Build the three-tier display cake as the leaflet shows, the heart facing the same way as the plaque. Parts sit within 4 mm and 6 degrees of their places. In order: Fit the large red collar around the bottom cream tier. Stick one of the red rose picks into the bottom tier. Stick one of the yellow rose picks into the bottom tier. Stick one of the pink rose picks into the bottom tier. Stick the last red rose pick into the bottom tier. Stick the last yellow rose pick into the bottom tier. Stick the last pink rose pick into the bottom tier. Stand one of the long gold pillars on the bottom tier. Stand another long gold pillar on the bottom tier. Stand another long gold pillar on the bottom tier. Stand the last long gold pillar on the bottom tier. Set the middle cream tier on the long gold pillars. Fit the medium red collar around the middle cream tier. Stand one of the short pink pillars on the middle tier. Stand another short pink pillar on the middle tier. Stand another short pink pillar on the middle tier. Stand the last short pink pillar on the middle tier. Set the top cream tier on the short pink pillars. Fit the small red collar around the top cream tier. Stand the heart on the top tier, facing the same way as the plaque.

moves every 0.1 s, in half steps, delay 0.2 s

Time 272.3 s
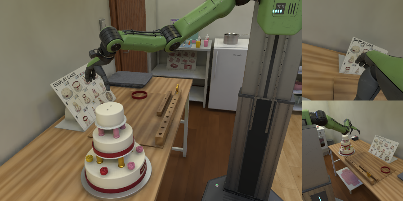C527 R440587473499600500431499572096t515476616i521618617m504618618r487619615e518548499

B500500416
B500500419
B500500423
B500500426
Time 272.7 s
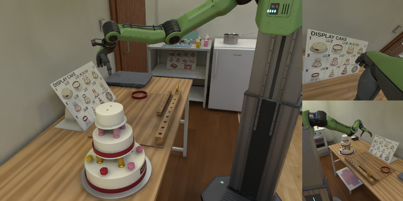C527 R438589524500600500451500587096t515476616i521618617m504618618r487619615e521547528

B500500429
B500500433
R495504503 B500500439
R498502502 B500500443
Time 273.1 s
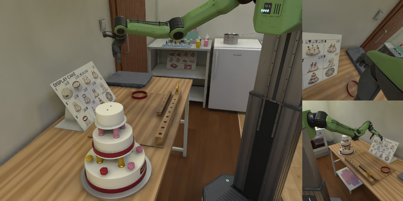C527 R449587566499600500472499596096t515476616i521618617m504618618r487619615e530547553

B500500449
B500500454
B500500460
R500500498 B500500466
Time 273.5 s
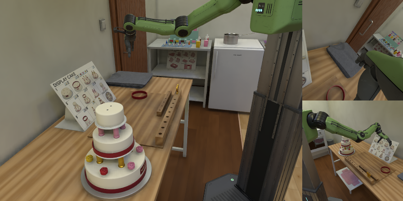C527 R462588598500600500489500599096t515476616i521618617m504618618r487619615e540547570

B500500472
B500500479
R500500496 B499500485
B499500491
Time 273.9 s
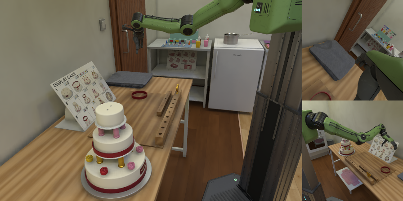C527 R473588615500600500499500600096t515476616i521618617m504618618r487619615e548547580

hold
hold
hold
hold
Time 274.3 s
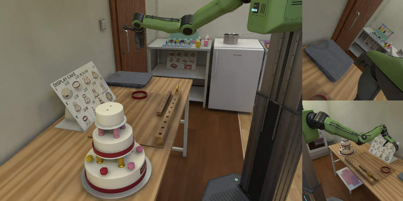C527 R474588618500600500502500600096t515476616i521618617m504618618r487619615e550547582

R512500500
hold
hold
hold
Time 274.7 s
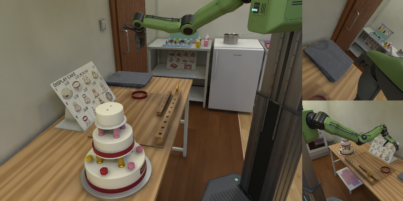C527 R475588618500600500502500600096t515476616i521618617m504618618r487619615e550546582

R516502502
R514512502e502514500
R514524502e500528500
R515536504e500540500
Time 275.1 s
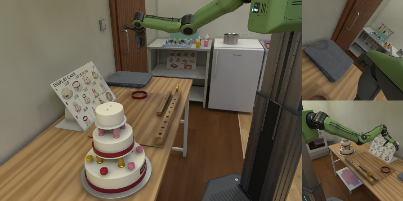C527 R475588618500600500502500600096t515476616i521618617m504618618r487619615e550546582

R515544504e502546500
R514556502e502550498
R514556502e502550498
R514552502e502548498
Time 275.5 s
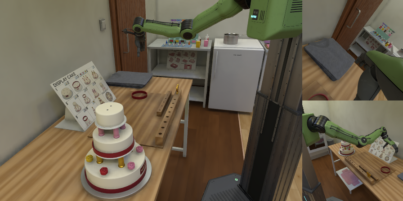C527 R475595619500600500502500600096t515476616i521618617m504618618r487619615e550554582

R514546502e502548500
R514546502500500500500e502548500
R514544502e502546500
R514540502e502544500
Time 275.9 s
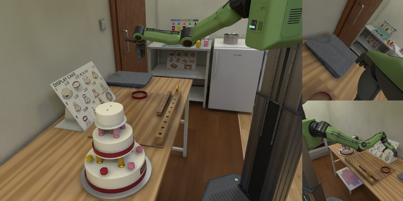C527 R475607618500600500502500600096t515476616i521618617m504618618r487619615e550564582

R514540502e502544500
R514542502e502544500
R514542502e502544500
R514542502e502544500
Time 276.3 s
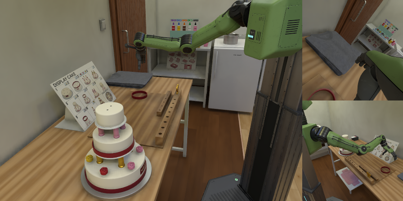C527 R475616618500600500502500600096t515476616i521618617m504618618r487619615e550574582

R512540502e500544500
R512532502e500542502
R514518502e500530502
hold
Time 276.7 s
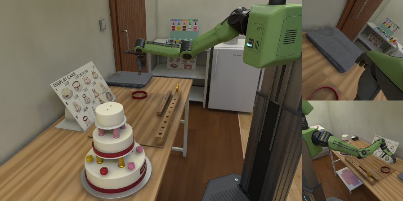C527 R475626618500600500502500600096t515476616i521618617m504618618r487619615e550583582

R514500502
hold
hold
hold
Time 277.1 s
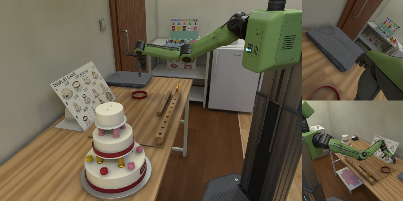C527 R475628619500600500502500600096t515476616i521618617m504618618r487619615e550587582

R510522497500494500500
R507542493500488500500
R507558489500484500500
R504562487500480502500
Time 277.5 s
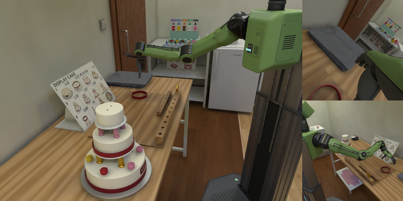C527 R474631618500600500499500600096t515476616i521618617m504618618r487619615e550587582

R504566487500476500500
R503566490500474500500
R502566488498472500500
R502564488500472502500
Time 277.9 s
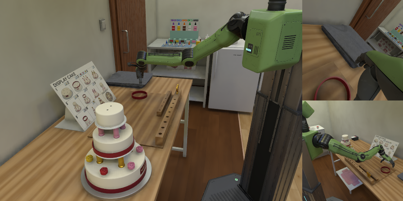C527 R473644615500600500484500599096t515476616i521618617m504618618r487619615e553592579

R505560489500474502500
R507556493500476500500
R508544497500482500500
R508532501498488500500
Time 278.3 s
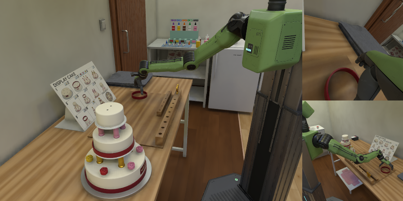C527 R471659612500600500464500593096t515476616i521618617m504618618r488619615e555597576

R508514503500494502500
hold
hold
R511496505500500500500
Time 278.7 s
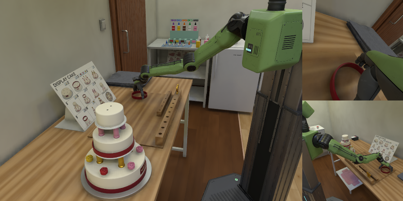C527 R471665611500600500457500590096t515476616i521618617m504618618r487619615e554598575

hold
hold
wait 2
R512494502
hold
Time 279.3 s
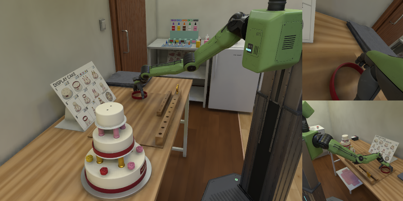C527 R471665612500600500457500590096t515476616i521618617m504618618r487619615e555598575

R515494504
R515494506500500500500
hold
R513496504500500500500
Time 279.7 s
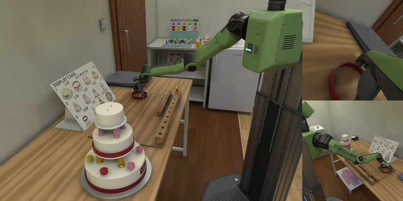C527 R472665612500600501457499590096t515476616i521618617m504618618r487619615e555598575

R510496503
hold
Rt500504503i500495503m500495503r500494504
hold
Ri500495503m500495503r500494503
Rt500503501i500496503m500496503r500494503
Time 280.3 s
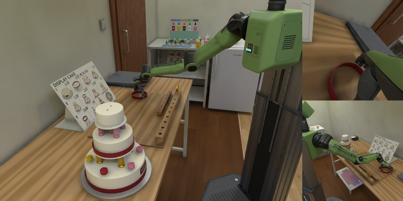C527 R472665612500600501457499590096t515477617i521617617m504617619r488618615e556598575

Ri501496503m500496503r500495503
Rt500502501i501495503m500495503r500496503
R510496503i500493503m500494502r500495501
Rt500504503i500494503m500494502r500494501
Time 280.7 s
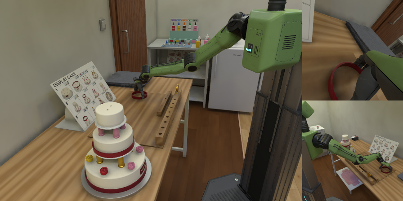C527 R472665612500600501457499590096t515482619i521611621m504611623r488609620e556598575

Ri499500500m500495501r500495500
Rt501500500i500501500m500494501r500495500
Rt501508503i500498501m500499500r500498500
Rt500514504i500494502m500497500
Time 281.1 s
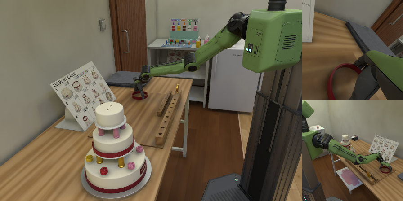C527 R472664612500600501457499590096t514481620i521607624m504605625r488603622e556598575

Rt500520505i500491503m500496500
Rt500520505i500490503m500494501
Rt500518504m500493501
Ri499489503r500497501
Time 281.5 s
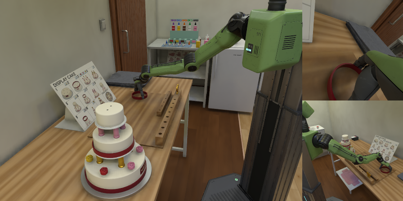C527 R472664611500600501457499590096t515484622i521608623m504606625r488602622e555598575

hold
Rt500516504
hold
R511482505500504500500
R509454505500512500500
R504422503502518502500
R503402496502516500500i500491503r500499500
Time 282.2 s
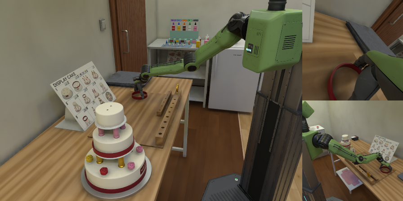C527 R472664611501600500458500591096t514484622i521607624m504605625r487601622e555598575

R502394484500512500500
R499392476500506500500
R499396464500500500500
R502404453500492500500
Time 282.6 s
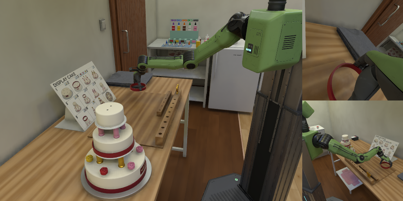C527 R470645610500600502469499595096t515484621i521607624m504605625r487601622e554595578

R502414439500484500500
R503426429498476498500
R503442417498470498500
R504458411498466498500
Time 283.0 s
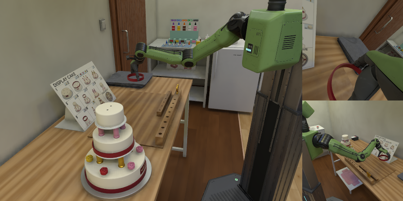C527 R468625599500600502464498593096t515484621i521607624m504605625r487601622e552593578

R504470409498464500500
R505476413498462500500
R505480415498462500500
R503482417498462500500
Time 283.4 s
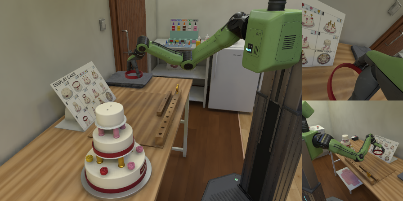C527 R467615579500600501443499582096t515484621i521607624m504605625r487601622e550595572

R501482417498462500500
R499480417498462500500
R499480415498462500500t499516504i499490503m501493501r501498500
R499480415498462500500
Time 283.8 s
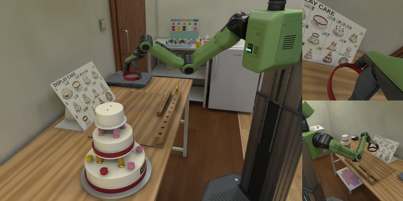C527 R466610560500600501422499563096t515484621i521607624m504605625r487601622e549599563

R499480415498462500500
R497478414498462500500
R496480412498462500500
R494480410500462500500
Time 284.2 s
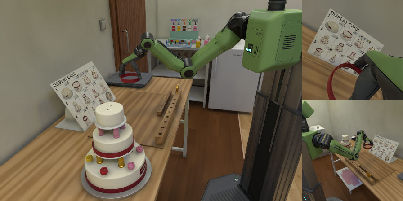C527 R465606541500600501408499539096t514484621i521607624m504605625r488601622e546601552

R494480408500462500500
R493478404498462500500
R493476400498464500500
R492476398498464500500
